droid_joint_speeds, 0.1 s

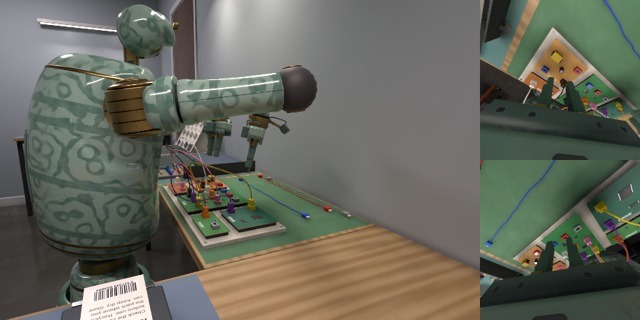R joints 111 24 -95 102 -102 100 74, 443 -43 939, -19 12 -98, -47 -88 -1, 25. L joints 122 47 -108 121 -95 95 67, 396 169 939, -22 -11 -97, 46 -89 -1, 25. Torso joints 235. Base. Camera 48 -824 1121, 41 89 -20, 91 -42 1

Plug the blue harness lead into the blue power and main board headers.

[0.16, 0.13, -0.22, 0.18, -0.59, 0.03, 0.83, 0.77, 0.08, -0.29, -0.10, -0.15, -0.54, -0.04, 1.00, 0.77, 0.011, 0.000, 0.000, 0.00]
